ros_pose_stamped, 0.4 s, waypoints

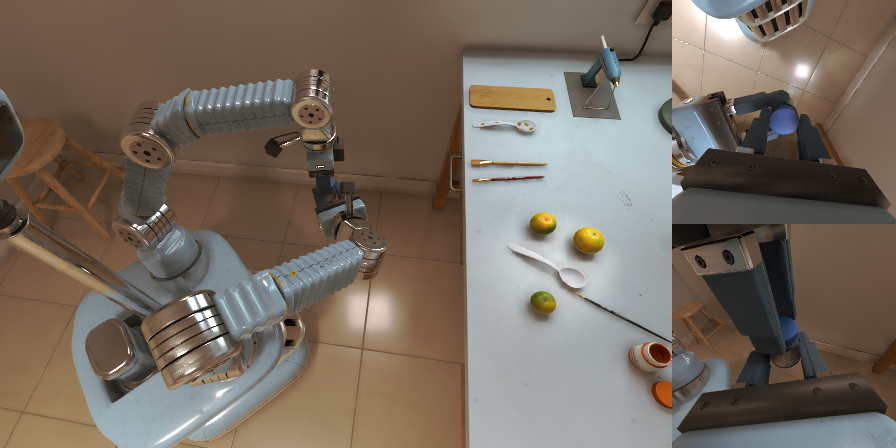R 451 -84 17, 23 91 -35, 97 -25 0, 40. L 451 -80 56, 0 0 -100, 56 83 0, 39. Camera 218 -514 704, 25 44 -86, 81 -59 -6
right_pose: {position: {x: 0.4509, y: -0.0837, z: 0.0169}, orientation: {x: -0.649, y: -0.502, z: -0.451, w: 0.350}}
right_gripper: {position: 0.0402}
left_pose: {position: {x: 0.4513, y: -0.0804, z: 0.0561}, orientation: {x: -0.291, y: -0.957, z: -0.001, w: 0.000}}
left_gripper: {position: 0.0393}

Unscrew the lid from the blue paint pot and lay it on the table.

right_pose: {position: {x: 0.4503, y: -0.0828, z: 0.0162}, orientation: {x: -0.686, y: -0.450, z: -0.479, w: 0.311}}
right_gripper: {position: 0.0303}
left_pose: {position: {x: 0.4510, y: -0.0811, z: 0.0567}, orientation: {x: 0.149, y: -0.989, z: 0.003, w: 0.002}}
left_gripper: {position: 0.0298}
